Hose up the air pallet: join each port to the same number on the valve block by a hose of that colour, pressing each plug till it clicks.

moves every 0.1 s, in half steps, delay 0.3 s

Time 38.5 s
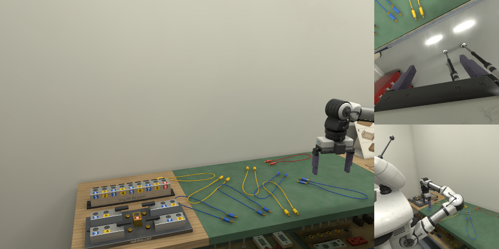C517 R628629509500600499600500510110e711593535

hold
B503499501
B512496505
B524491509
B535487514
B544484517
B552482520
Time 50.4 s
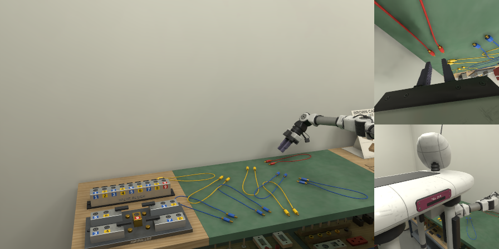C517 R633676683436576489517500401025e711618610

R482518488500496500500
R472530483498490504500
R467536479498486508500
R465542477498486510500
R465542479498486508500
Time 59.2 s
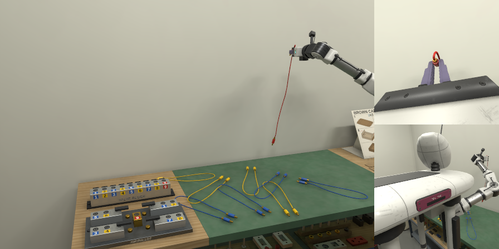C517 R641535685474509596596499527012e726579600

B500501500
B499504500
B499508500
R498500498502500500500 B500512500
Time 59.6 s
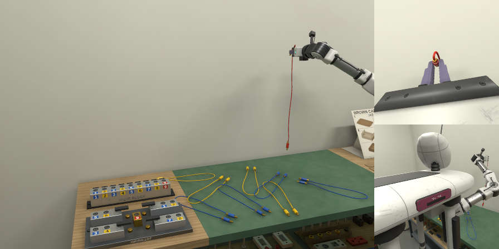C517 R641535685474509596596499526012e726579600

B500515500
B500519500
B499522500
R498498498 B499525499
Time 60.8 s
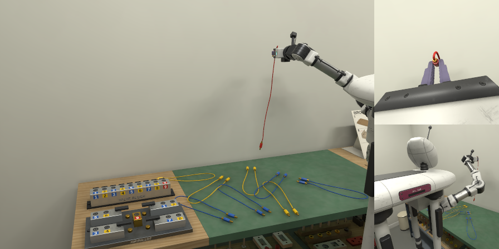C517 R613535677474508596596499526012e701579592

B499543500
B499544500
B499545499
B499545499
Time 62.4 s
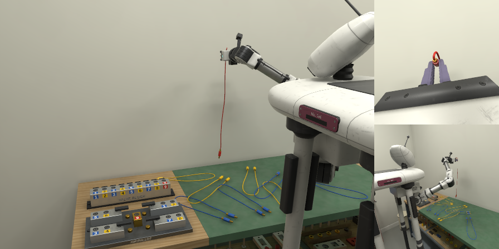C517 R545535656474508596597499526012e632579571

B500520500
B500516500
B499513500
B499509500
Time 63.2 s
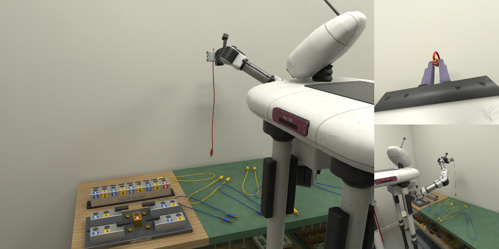C517 R530535651474508596597499526012e615579566

hold
hold
hold
hold
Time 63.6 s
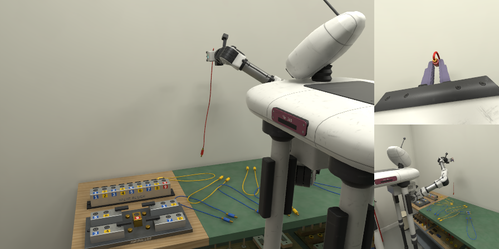C517 R530535652474508596597499526012e615579566

hold
hold
hold
hold
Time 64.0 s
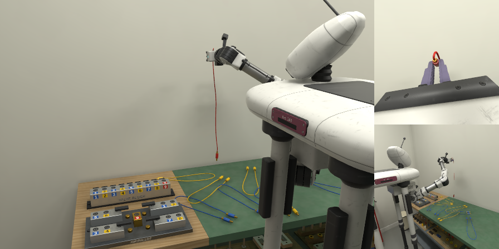C517 R530535652474508596597499526012e615579566

hold
hold
hold
hold
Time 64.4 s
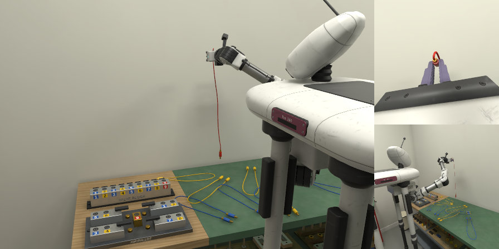C517 R530535652474508596597499526012e615579566

hold
hold
hold
R506504502498500500500
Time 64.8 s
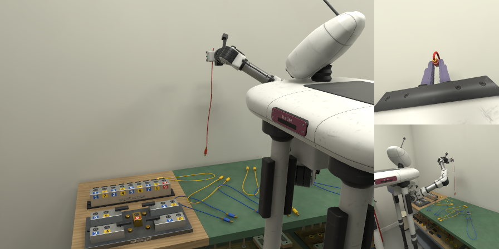C517 R530535652474508596597499526012e615579566

R512508506496500500500
R520514507492500498500
R524518509486500496500
R526520511484500494500
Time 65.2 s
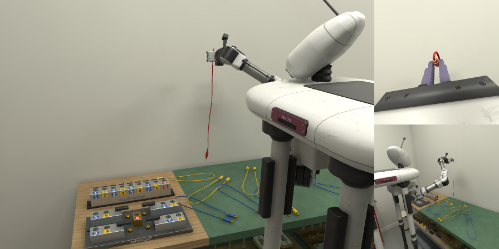C517 R531536652474509596597499526012e615580566

R528524509484500494500
R528534507486498496500
R524544505488498496500e522514497
R516552502488498496500e522516497
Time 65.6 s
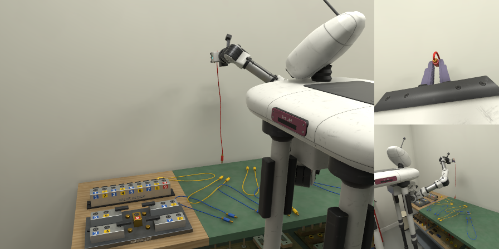C517 R536540654475519595597499526012e617580566

R510556496488496496500e520520499
R504558490486494496500e518520500
R502560486482494494500
R495564480482494494500
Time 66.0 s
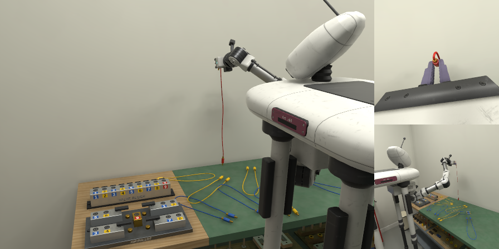C517 R541551654473530592596499528012e622584565

R489568476484494494500
R481570470486492494500e514526502
R471570463490490496500e512524502
R459572453492490498500e508528504
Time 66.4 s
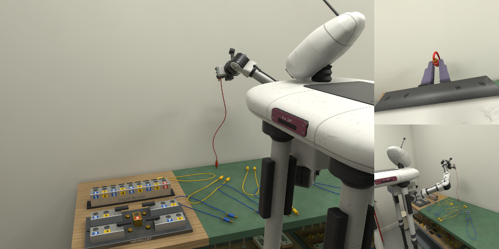C517 R540563651471541587595499532012e624588565

R447574447494490498500e500532508
R440572444494490498500e492528510
R436570440494488496500e488524510
R434568436494488496500e484520510
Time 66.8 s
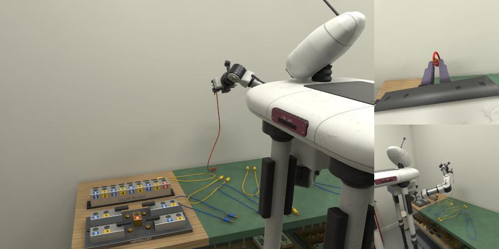C517 R533579642466547581592499539012e627594566

R434566436494488498500e478522513
R434568436494488496500e472522515
R434568438494488496500e468520515
R436570438492490496500e466520515
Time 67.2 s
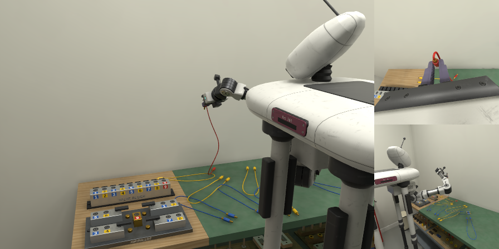C517 R519594628461551576589499546012e625599568

R438572440492490496500e460524515
R436574440494488496500e462522513
R436576444494488496500
R439578448494488494500
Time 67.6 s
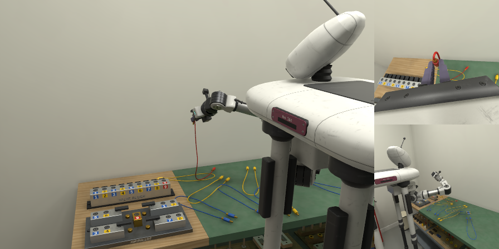C517 R505609614456556570584499554012e618604572

R439578454494488494500
R443576464494490496500e454528509
R445572473494490496500
R447570481494490496500
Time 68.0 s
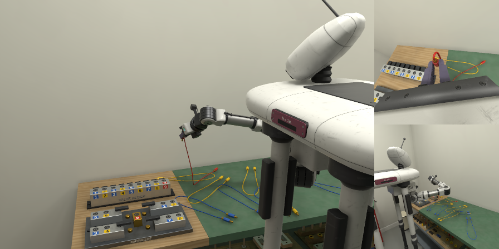C517 R492626603453561564579498561012e608609574

R452572487494492494500e458528503
R458570489496492496500e466528501
R464564489496492496500e468530499
R470554493e472524499
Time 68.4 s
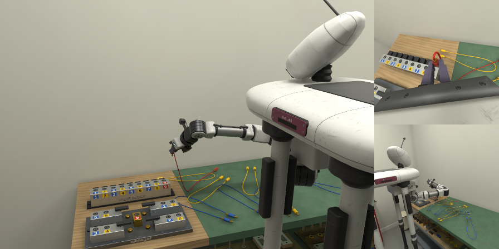C517 R480642597450565557575499566012e598616576

R472546499498496498500e476520499
R476538509498496498500e480516499
R480532515498496498500e484512498
R488528512e492512498
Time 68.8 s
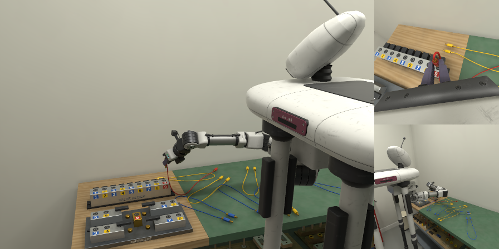C517 R472656595450568553572499569012e591622576

R494524506498498500500e496512498
R498518502e496510498
R498512500e500504500
R500506500e500502500
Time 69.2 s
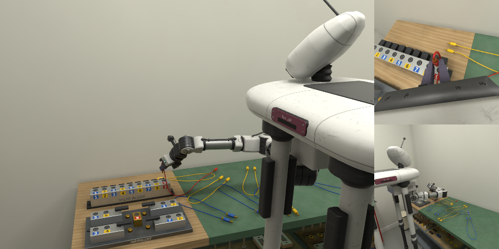C517 R468663598449570551570499571012e588625576

hold
hold
hold
hold
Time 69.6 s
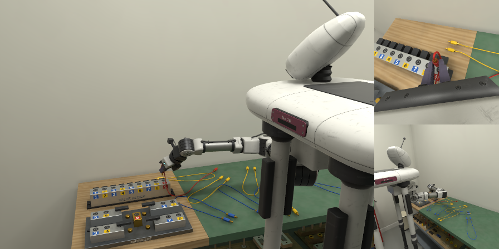C517 R468665598449570550570499572012e588627576

R500504498
R502508498
R504510498
R504512498
R504512496
R502510498
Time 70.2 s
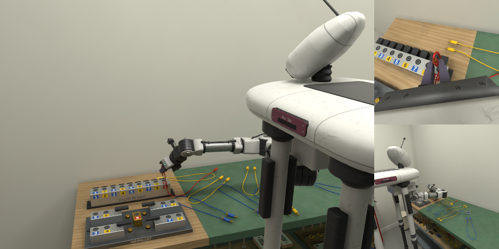C517 R468666598449570551570499571012e588628575

R502510498
R504510498
R502510500
R500510500
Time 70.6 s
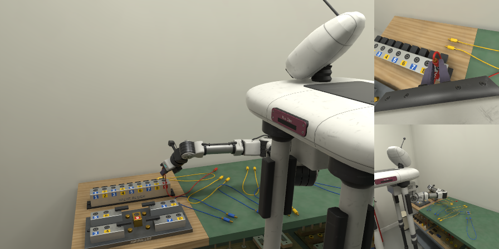C517 R469668597449570550570500572012e589629575

R500510500
R500510500
R500510500
R500510500
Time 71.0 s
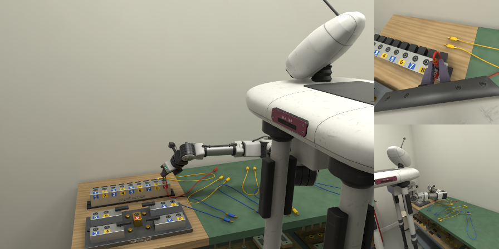C517 R469670597449570550570499572012e589631575

R500512500
R500516500
R500518502
R500520502498500498500
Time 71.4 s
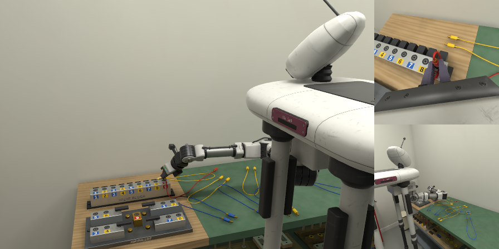C517 R469672597449569551570499571012e589632575

R500518500e496498500
R500522500
R500526502
R500530502
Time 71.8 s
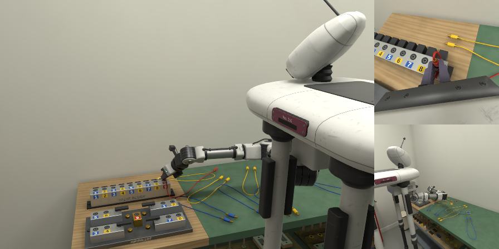C517 R469673597448569551570500572012e589632575

R498534502
R500530500
hold
hold
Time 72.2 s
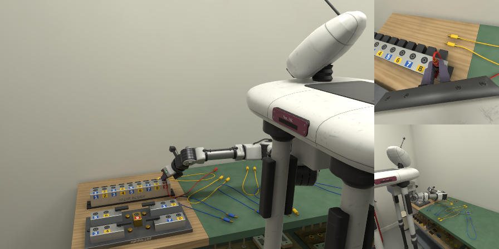C517 R469675597448568551570500572012e590633574

R500526500
R500520500
R500516500
R500510500
R500506500
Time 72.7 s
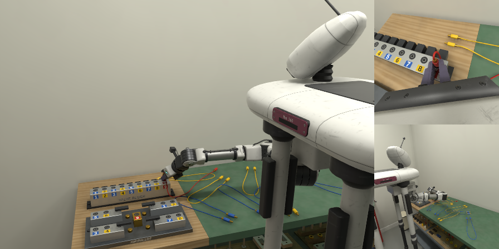C517 R469675597448568552570500571012e590634574

R500502500
R500500500
hold
hold
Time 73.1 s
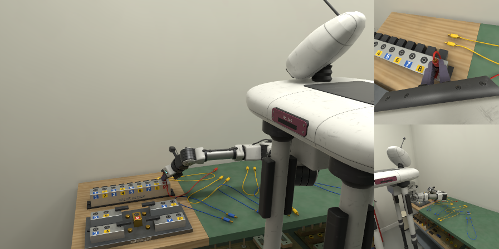C517 R469675597448569551570500572012e590633574

R500500500500500500513
hold
hold
hold
hold
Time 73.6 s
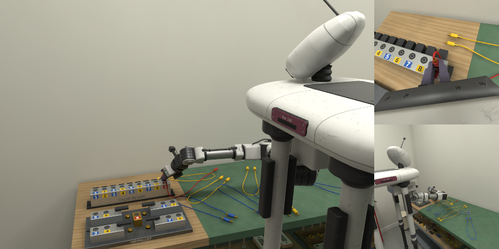C517 R469675597449570550570500572012e589633574

hold
R504494496
R512484488
R520472481498498498500e518474506
R525460475494492494500e520466505
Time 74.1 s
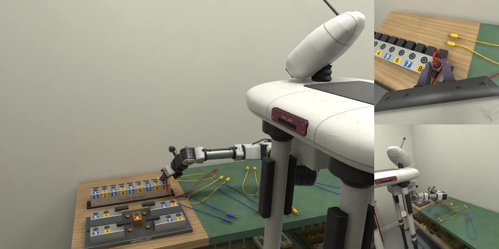C517 R469675597449570550570500572025e589633574

R529460479492486490500e528460505
R530470493488480486500e524464503
R528482507486476482500e524464503
R529488519485474480500
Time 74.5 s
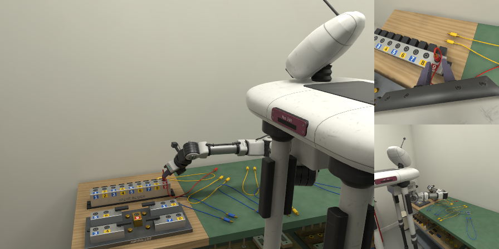C517 R475667592449573545566499575025e595626576

R529492525487474480500
R531496527487474478500
R531498529487474476500
R529498529489472476500
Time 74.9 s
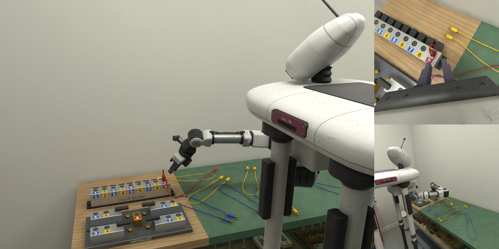C517 R480664594452583530552499585025e598621576

R529500529491472476500
R529500529493474476500
R529500529493474476500
R529502529495474476500
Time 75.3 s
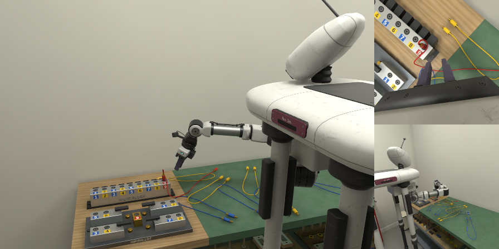C517 R487663601463592513533500594025e598616576

R529502529497474476500e468474501
R529504529497474474500
R529504529499472474500
R529506529501472474500
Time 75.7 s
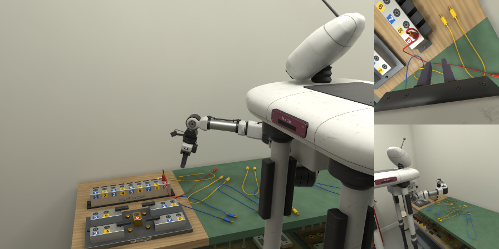C517 R494664608480598502511500599025e591612577

R529504529503474474500
R529504527503474476500
R529506529503474476500
R529508529505474474500
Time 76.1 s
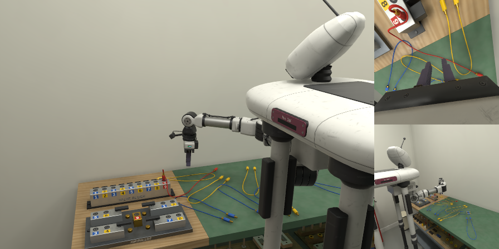C517 R499664614497600500492500600025e585609576

R527508527507474476500
R529508527509472476500
R529510529509472476500e482486496
R527510529509474476500
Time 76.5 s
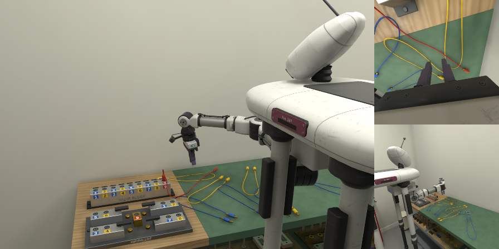C517 R507666621517598505470500595025e577607575

R527510529511474478500
R527512527513472480500
R527512527515472480500
R527514527515474480500
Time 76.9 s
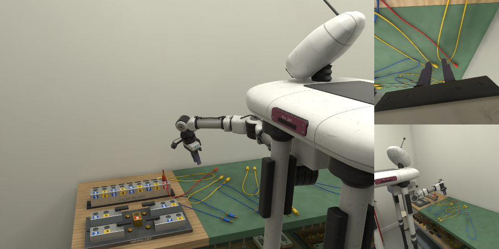C517 R512668626530594516453500588025e574605575

R527514527515474480500
R527514527516472482500
R527514527518472482500
R527514529520474483500e518490502
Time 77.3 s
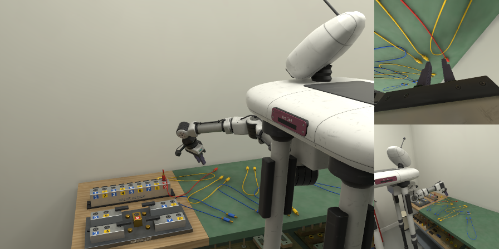C517 R519672633540585535434500575025e576604575

R525518529520474485500e518490502
R527520533520474485500
R527526535518476488500
R527530535514482492500
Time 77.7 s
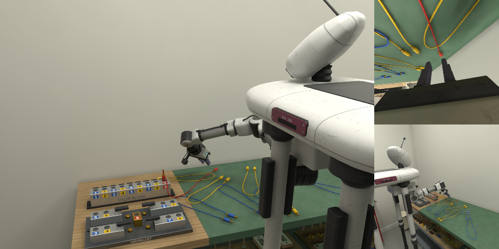C517 R524674638541575552422500562025e579603575

R523530529508490496500
R515524522
R506512512
R502504504
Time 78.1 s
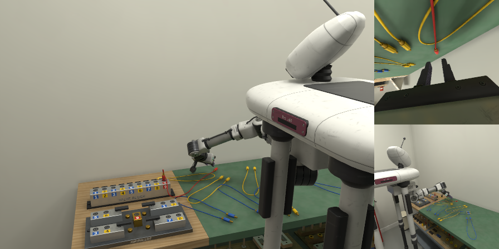C517 R530681646537565566413500549025e583604576

hold
hold
R506506512
R513512526
R519520538500502498500
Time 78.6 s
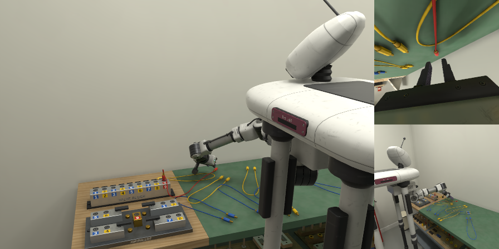C517 R531683648537564567413500549025e584606576

R523526543
R521532535
R515534526e494522500
R506528516e492514498
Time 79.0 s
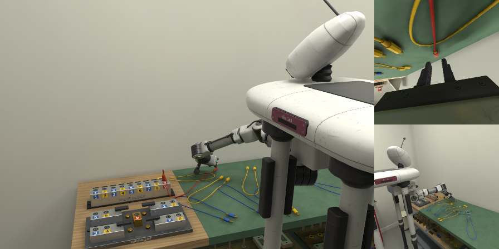C517 R534686654538564567413501549025e584609576

R504520508
R502512504
R502506502
R500504500
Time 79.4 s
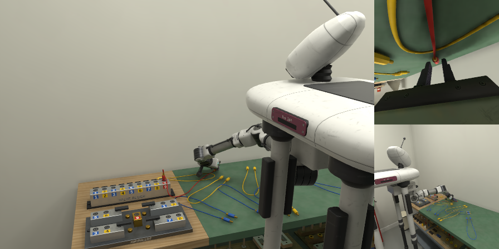C517 R537693659538564567413500549025e582614576

hold
R500500500500500500474
hold
hold
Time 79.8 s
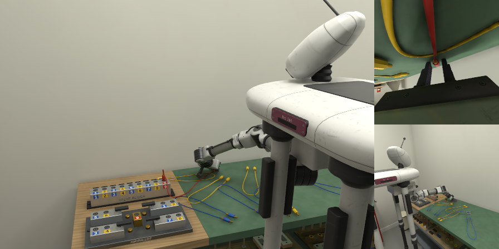C517 R537694660538564567413500549025e582615576

hold
hold
hold
hold
